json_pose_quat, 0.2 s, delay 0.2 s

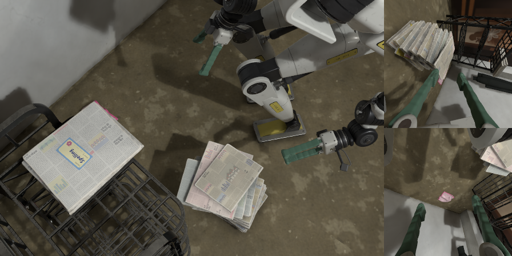R 356 10 479, 43 0 -90, 0 100 0, 124. L 101 343 305, 93 7 -35, 35 3 94, 50. Camera 479 748 1407, -5 -45 -89, -99 13 -1
{"right": {"position": [0.356, 0.010, 0.479], "rotation": [0.222, -0.001, 0.975, 0.000], "gripper": 0.124}, "left": {"position": [0.101, 0.343, 0.305], "rotation": [0.387, 0.558, 0.603, 0.420], "gripper": 0.050}}

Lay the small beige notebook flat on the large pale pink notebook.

{"left": {"position": [0.099, 0.343, 0.308], "rotation": [0.389, 0.556, 0.601, 0.422]}}
